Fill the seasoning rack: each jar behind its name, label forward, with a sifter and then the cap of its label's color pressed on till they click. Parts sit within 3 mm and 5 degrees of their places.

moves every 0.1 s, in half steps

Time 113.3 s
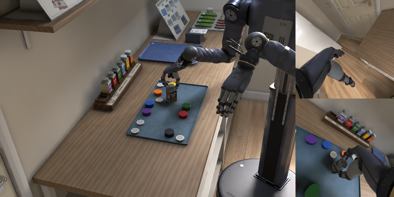C534 R511736630500600499414500552045t515517624i524577625m506577625r490540566l479539560e591714667 L555675491500600500572500570096t515512623i521394624m504394625r487393622l472396602e642655476

R500504500t500501500i500499500m500499500r500500501l501500500
Rt500507499i500496500m500496500r500500499l501500499
Rr500501498l500500498
Rr500500497l500500498
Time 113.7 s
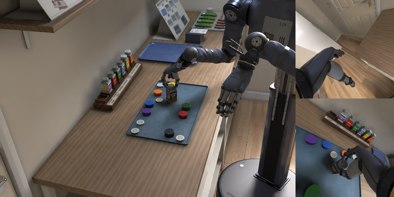C534 R511737630500600499415500552037t515523624i524575625m506573625r490541564l479539558e591714667 L555675491500600500572500570096t515512623i521394624m504394625r487393622l472396602e642655476

Rr500500497l500501498
R500498500t500502500r500500498
R500490500l500501499
R500480500t500505499i499495499m500497499
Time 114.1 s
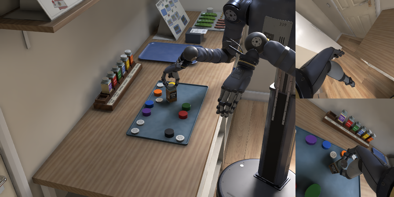C534 R511735630500600499414500552034t515524624i524573625m506573625r490541562l479540556e591714667 L555675491500600500572500570096t515512623i521394624m504394625r487393622l472396602e642655476

R500464500t500506499i499495499m500496499r500501499l500500499
R500454502t500507499i500495499m500495499r500501498l500500499e472500501
R500468500t501506499i500496500m500496500l500500498
Rt500495501i501503501m500502501r500500501l501500500
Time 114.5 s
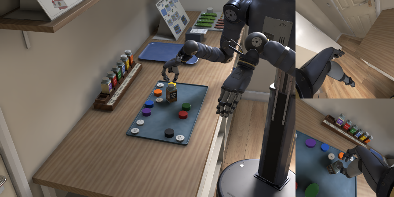C534 R511728630500600499414500552021t516531623i523567624m506568624r490542560l478540554e587714667 L555675491500600500572500570096t515512623i521394624m504394625r487393622l472396602e642655476

R500500500t499499501i500498501m500498501r500499506l501499505
Rt499499502m500497501
Ri500496500
Rt500503500i500496500m500495500l500500501
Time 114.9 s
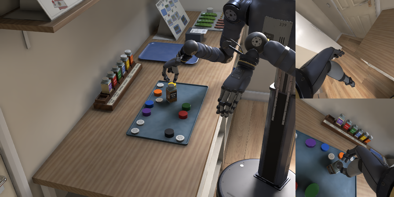C534 R511728630500600499414500552022t515529624i523566625m506566625r490540566l479539559e586714667 L555675491500600500572500570096t515512623i521394624m504394625r487393622l472396602e642655476

Rt501505499m500498500
Rt500498500i500501500m500502500
Rt500488500i500511500m500511500
Rt500483500i500515500m500515500
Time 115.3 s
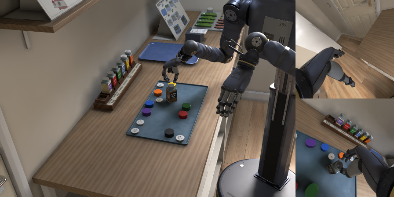C534 R511728630500600499414500552024t515528624i524566625m506567625r490541566l479539560e586714667 L555675491500600500572500570096t515512623i521394624m504394625r487393622l472396602e642655476

R500508500
R500522500t500493500
R500534500
R500536500t500503500i500498500m500498500
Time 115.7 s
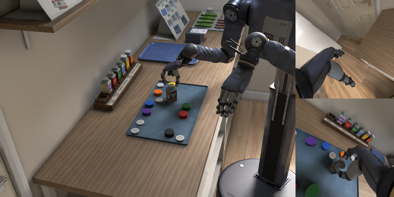C534 R511732630500600499415501552049t515515624i524578625m506579625r490541566l479539560e589714667 L555675491500600500572500570096t515512623i521394624m504394625r487393622l472396602e642655476

R500528500t500506500i500499500m500499500
R500516500t500502500
Rt500502500i500498500m500498500
Rt500508499i500495499m500495499r500500498l500500498
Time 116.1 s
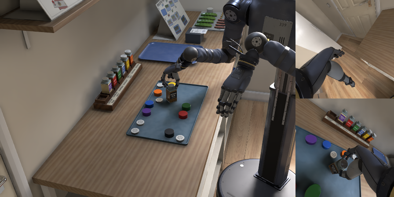C534 R511737630500600499414500552042t515519624i524576625m506577625r490541566l479539560e591714667 L555675491500600500572500570096t515512623i521394624m504394625r487393622l472396602e642655476

Rt500502500i500496500m500496500r500499500l500499500
Rt500508500i500493500m500489500l500500501
Rt500497501i500502501m500489501r500500501l500500501
Rt500502500i500499500m500500499
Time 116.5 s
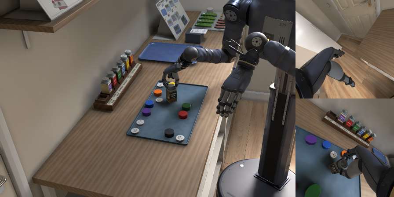C534 R511736630500600499415500552033t515522625i524572626m506567626r490540566l479539560e591714667 L555675491500600500572500570096t515512623i521394624m504394625r487393622l472396602e642655476

Rt501508498i500498499m500501498r500501498l500501498
Rt501517496i499493499m500500498r500500497l501500497
Ri499493498m500496498l501500497
Rt501514497i499492499m500492498r500500497l501501497
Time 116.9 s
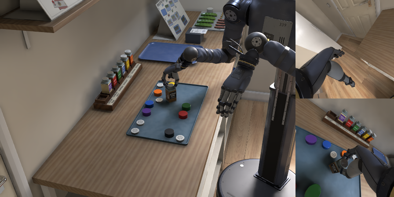C534 R511737630500600499414500552028t516527624i523571625m506570624r490540563l479539557e591714667 L555675491500600500572500570096t515512623i521394624m504394625r487393622l472396602e642655476

Rt500509498r500500497l501500497
R500494500t500508498i500494499m500494499l500500498
R500486500m500495499r500500497l500500498
R500470500l500500498
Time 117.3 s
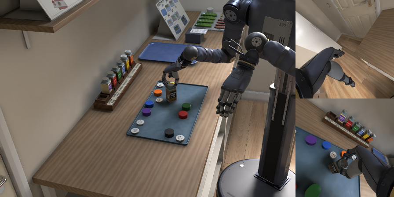C534 R511735630500600499414500552028t515526624i524569625m506569625r491540560l479540554e590715667 L555675491500600500572500570096t515512623i521394624m504394625r487393622l472396602e642655476

R500454500t501510498i499496499r499501497l500501498
R500448500l500501498e467500500
R500452500t501512497i499495499m500495498
R500468500502500500500t501514497i499493499m500494498r500501499l500501499
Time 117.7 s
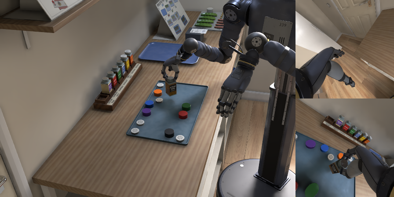C534 R511725630500600499415500552028t515526624i524570625m506569625r490541557l479541552e585715667 L555675491500600500572500570096t515512623i521394624m504394625r487393622l472396602e642655476

Rt501515496m500493498r500501499l500501499
Ri499493498
Rt501516496i499491498m500491498r500501499
hold
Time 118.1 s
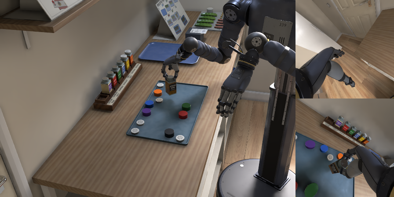C534 R511724630500600500414500552028t515526624i524569625m506569625r490542556l478542551e583715666 L555675491500600500572500570096t515512623i521394624m504394625r487393622l472396602e642655476

R491496494
R475492484
R456486474500494500500
R442482464500484500500
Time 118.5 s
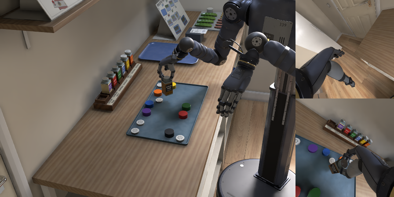C534 R504722626500600500413500549028t515526624i524569625m506569625r490542556l478542551e577715663 L555675491500600500572500570096t515512623i521394624m504394625r487393622l472396602e642655476

R427478461500476500500
R415474461498472500500e420480485
R406472465498470500500
R403472470500470502500
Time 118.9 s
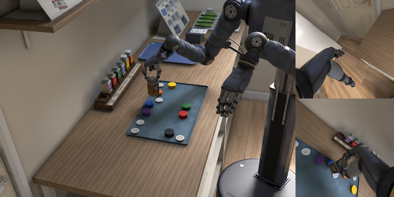C534 R485717618501600500405501530028t515526624i524569625m506569625r490542556l478542551e560711659 L555675491500600500572500570096t515512623i521394624m504394625r487393622l472396602e642655476

R401472474500470502500
R401472480498470500500
R399476491498470500500
R398482499498468502500
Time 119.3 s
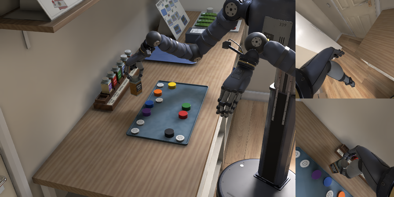C534 R463712615501600501400501508028t515526624i524569625m506569625r490542556l478542551e544704656 L555675491500600500572500570096t515512623i521394624m504394625r487393622l472396602e642655476

R398488507498468502500
R397496515498470502500
R399504523498470502500
R400514529498470502500
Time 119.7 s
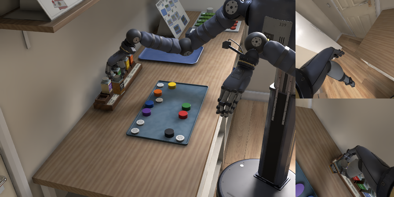C534 R441712618501600500401501484028t515526624i524569625m506569625r490542556l478542551e532694655 L555675491500600500572500570096t515512623i521394624m504394625r487393622l472396602e642655476

R407522534498474502500
R417528534498482502500
R431528533501490504500
R446526528
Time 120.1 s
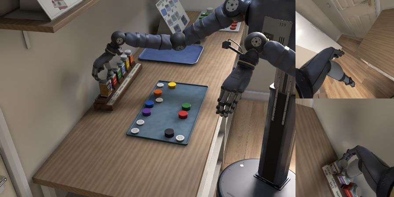C534 R424718626501600500404501473028t515526624i524569625m506569625r490542556l478542551e523684651 L555675491500600500572500570096t515512623i521394624m504394625r487393622l472396602e642655476

R463520521
R476514515
R487506508
R494500503
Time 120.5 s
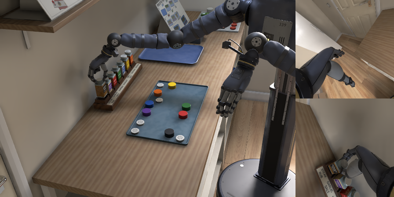C534 R419721628500600500404500473028t515526624i524569625m506569625r490542556l478542551e520680648 L555675491500600500572500570096t515512623i521394624m504394625r487393622l472396602e642655476

hold
hold
R500504502
R496508503500502500500
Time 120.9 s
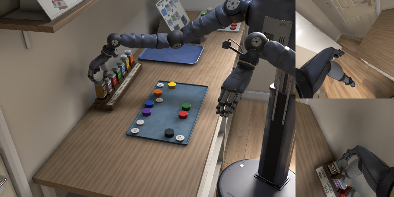C534 R418721629500600500404500473028t515526624i524569625m506569625r490542556l478542551e520679648 L555675491500600500572500570096t515512623i521394624m504394625r487393622l472396602e642655476

R498512502
R500512500
R500516500
R500520500
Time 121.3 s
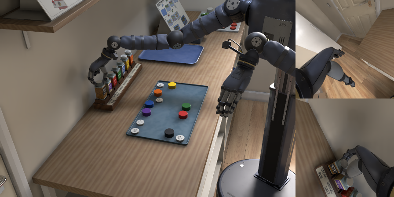C534 R418725629500600500403500474028t515526624i524569625m506569625r490542556l478542551e520680647 L555675491500600500572500570096t515512623i521394624m504394625r487393622l472396602e642655476

R502520500
R502518500t502516496i499492498m499491496r500501500
R500516500
R500512500
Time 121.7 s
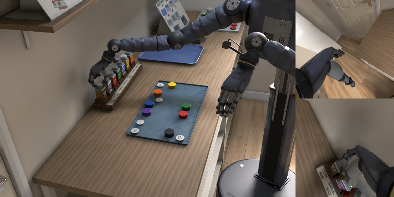C534 R418729629500600500403500474027t516526624i524569625m506568625r490543556l478542551e520680646 L555675491500600500572500570096t515512623i521394624m504394625r487393622l472396602e642655476

hold
R500506500
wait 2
R500502500t501512497i499495499m500494498
R500500500t500504499i500498499m500498499
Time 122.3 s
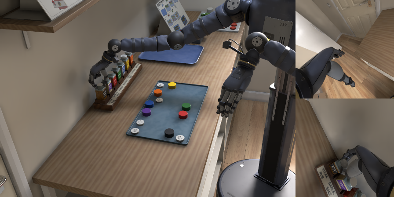C534 R418729629500600500403500474028t516526624i524569625m506568624r490543556l478542551e520680646 L556675491500600500572500570096t515512623i521394624m504394625r487393622l472396602e642655476

Rt500499500i500501500m500501500
R500498500t500498500i500502500m500502500
Rt500497500i500503500m500503500
R500494500t500496500i500504500m500504500
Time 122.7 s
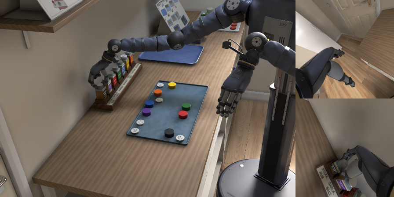C534 R418728629500600500403500474034t516523624i524571625m506571625r490543556l478542551e520680646 L555675491500600500572500570096t515512623i521394624m504394625r487393622l472396602e642655476

R500480500t500494500i500506500m500506500r500499502l500498504
R504464497r500498506l500499503
R523458479498490500500t499497500r500499504l501498506
R547464459500480500500t499496500i500503500m501504501
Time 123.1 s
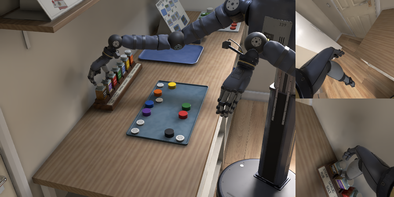C534 R421721626500600500405500469044t515517624i524577625m506576625r490541561l479540556e521681648 L555675491500600500572500570096t515512623i521394624m504394625r487393622l472396602e642655476

R566474443500474500500r500498503l500500503
R578486430500468498500i500502500r500498504l500500502
R582508426500466498500m500501500l500500502
R580528426500468498500
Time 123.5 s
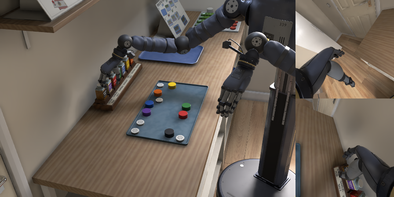C534 R438720611499600501414500448049t515515624i524579625m507579626r490539565l479539559e528690653 L555675491500600500572500570096t515512623i521394624m504394625r487393622l472396602e642655476

R578542428500468498500r500501501
R576550431498466498500r500501501
R575554433498466498500
R571556436500468500500
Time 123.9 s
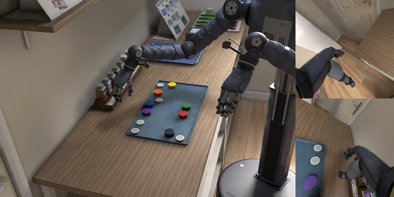C534 R454731596500600500430500429050t515514624i524579625m506579625r490540566l479539559e536698653 L555675491500600500572500570096t515512623i521394624m504394625r487393622l472396602e642655476

R566558439500472500500
R559556446500478498500
R551550456
R540540464
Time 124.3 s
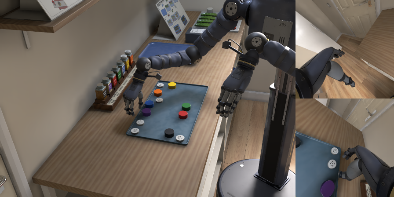C534 R466743585500600500439501421050t515514624i524579625m506579625r490540566l479539559e542704651 L555675491500600500572500570096t515512623i521394624m504394625r487393622l472396602e642655476

R528528474498500500500
R517516484
R509508492
hold
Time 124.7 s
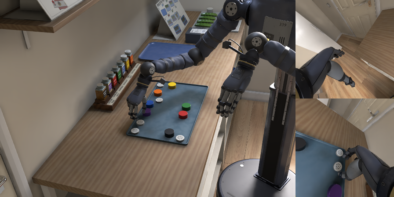C534 R470746582500600500439500421050t515514624i524579625m506579625r490540566l479539559e545706650 L555675491500600500572500570096t515512623i521394624m504394625r487393622l472396602e642655476

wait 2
R500500502
R500504502
R500522502
R500542500
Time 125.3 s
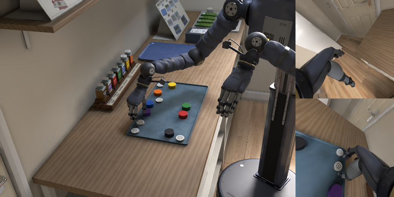C534 R469747582500600500439500421050t515514624i524579625m506579625r490540566l479539559e546707650 L555675491500600500572500570096t515512623i521394624m504394625r487393622l472396602e642655476

R500546500
R500538500t500503500i500497500m500497500
R500524500t501510499i500495500m500495499
R500512500t500503500i500498500m500498500
